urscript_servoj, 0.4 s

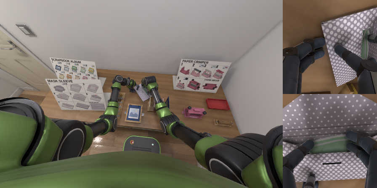R joints -24 21 75 6 -58 161, 620 9 22, 5 -9 -99, -78 -62 2, 57, tips 0 -37 145, 12 36 147, -12 37 147. L joints 3 14 80 57 -78 103, 601 118 23, 11 -30 -95, 33 -89 32, 16, tips 0 17 146, 12 -16 146, -12 -16 147. Torso joints 637. Base. Head 6 60. Camera 99 8 826, 50 5 -87, 10 -99 0
servoj([-0.4115, 0.3703, 1.3176, 0.1029, -1.0093, 2.8167]) # right
rq_move(140) # right
set_thumb([0.000, -0.037, 0.145]) # right
set_index([0.012, 0.036, 0.147]) # right
set_middle([-0.012, 0.037, 0.147]) # right
servoj([0.0564, 0.2490, 1.3955, 0.9890, -1.3589, 1.7949]) # left
rq_move(223) # left
set_thumb([0.000, 0.017, 0.146]) # left
set_index([0.012, -0.016, 0.146]) # left
set_middle([-0.012, -0.016, 0.147]) # left
set_torso([0.637])
set_base([0.000, 0.000, 0.0000])
set_head([0.1028, 1.0479])

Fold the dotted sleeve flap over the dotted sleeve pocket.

servoj([-0.3621, 0.3819, 1.3541, 0.2673, -1.1023, 2.5691]) # right
rq_move(141) # right
set_middle([-0.012, 0.036, 0.147]) # right
servoj([0.0538, 0.2487, 1.3870, 0.9839, -1.3532, 1.7914]) # left
rq_move(221) # left
